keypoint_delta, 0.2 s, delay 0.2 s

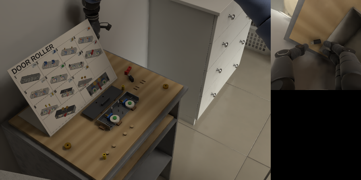R -198 952 1254, -4 100 -7, -11 -7 -99, 46, tips 0 -35 176, 15 33 178, -15 33 178. Base. Camera 1023, 0 69 72, 100 0 0

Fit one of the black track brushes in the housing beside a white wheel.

R501520499500500505500499496t500500500i500501500m500501500 B500500500
